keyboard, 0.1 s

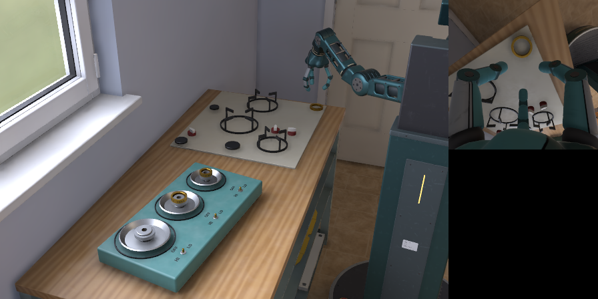R 379 879 2098, 0 100 0, 17 0 -98, 63, tips 0 -39 152, 34 20 152, -35 20 153. Base. Camera 1004, 0 49 87, 100 1 0

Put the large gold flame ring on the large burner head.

> x1 B 9 0 -0.2
